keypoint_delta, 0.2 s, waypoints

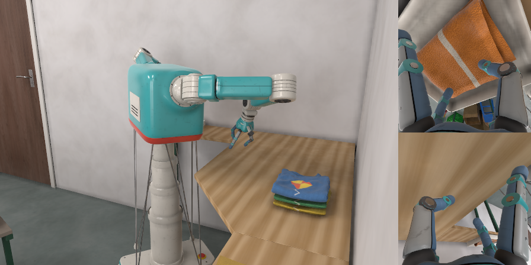R 195 470 1478, -18 93 32, -78 -33 52, 48, tips 0 -31 123, 90 0 114, 0 31 123, -96 0 109. L -120 496 2041, -6 100 8, 95 8 -29, 64, tips 0 38 123, 95 0 110, 0 -39 123, -95 0 110. Base. Camera 564, 0 28 96, 100 0 0

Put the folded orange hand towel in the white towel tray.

R500500500497499503504502498t500500500i503500497m500500500r500500500 L512500487494499513508501496t500495500i502500499m500505500r498500498 B500500500
